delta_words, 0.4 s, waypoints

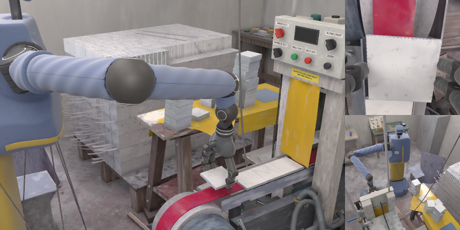R 166 756 1222, -5 99 9, -51 -10 86, 94, tips 0 -59 176, 15 57 178, -15 57 178. Base. Camera 1655, 0 39 92, 100 1 0

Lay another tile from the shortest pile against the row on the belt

R left 3 down 9 near 23 tipaway 0 close 15t500520499i500484499m500484499 B500500500
